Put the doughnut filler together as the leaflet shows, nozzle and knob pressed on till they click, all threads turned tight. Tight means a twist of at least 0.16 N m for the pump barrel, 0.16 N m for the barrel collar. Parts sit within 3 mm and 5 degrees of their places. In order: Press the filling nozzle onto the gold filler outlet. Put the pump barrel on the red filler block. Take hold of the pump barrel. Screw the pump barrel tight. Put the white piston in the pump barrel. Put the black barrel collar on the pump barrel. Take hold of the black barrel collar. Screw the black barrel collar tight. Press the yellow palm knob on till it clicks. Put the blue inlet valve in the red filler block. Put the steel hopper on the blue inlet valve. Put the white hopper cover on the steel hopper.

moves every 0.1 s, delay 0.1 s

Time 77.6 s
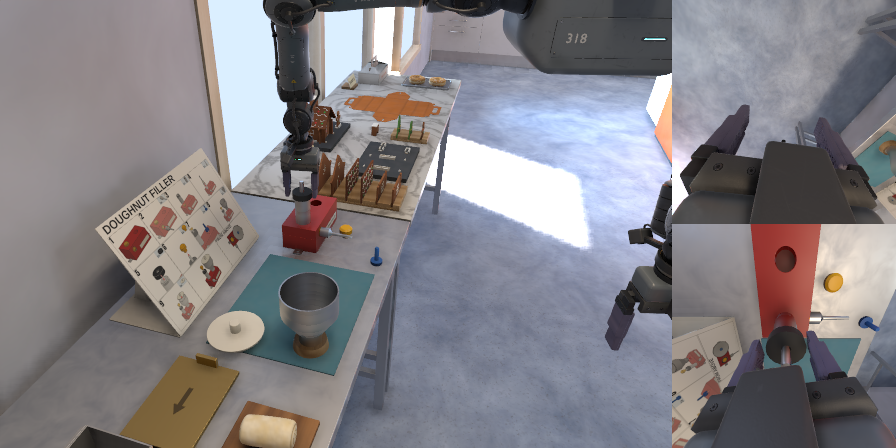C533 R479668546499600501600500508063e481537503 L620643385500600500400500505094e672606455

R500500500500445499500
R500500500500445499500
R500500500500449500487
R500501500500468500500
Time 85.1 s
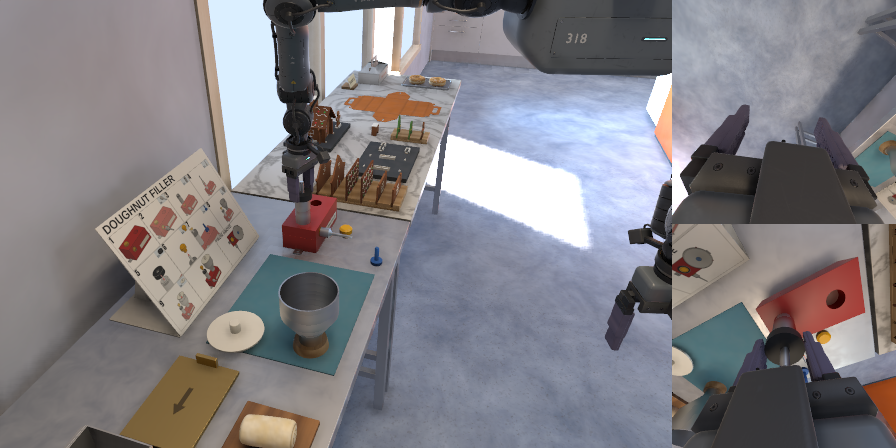C533 R479669546500600500555500584053e481537503 L620643385500600500400500505094e672606455

hold
hold
R500501501500523500500
R500501501500547500500
R500501501500555500500
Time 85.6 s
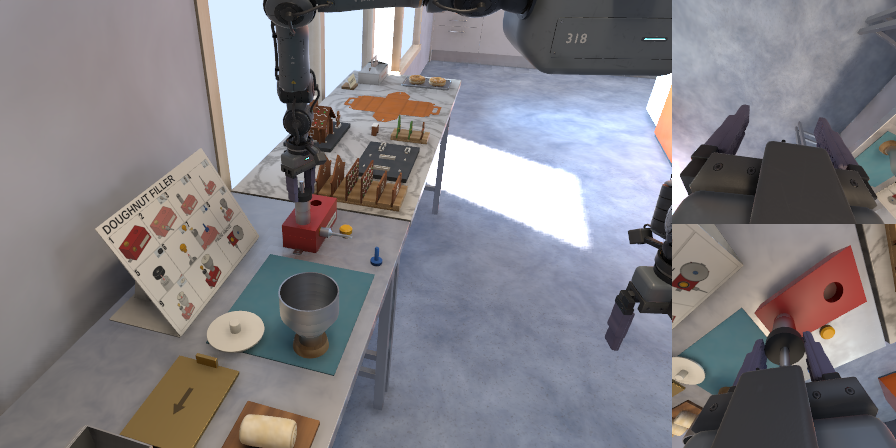C533 R479669546500600500579500561053e481537504 L620643385500600500400500505094e672606455

R500501500500555500500
R500500500500555500500
R499500500500556500500
R499500500500556500500
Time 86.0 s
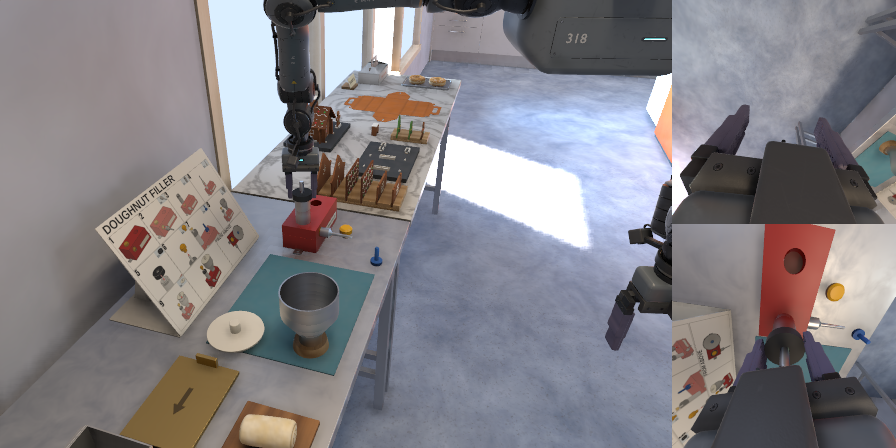C533 R480669546500600500598500482053e481537504 L620643385500600500400500505094e672606455

R498500500500555500500
R498500500500555500500
R497500500500556500500
R497500500500555500500
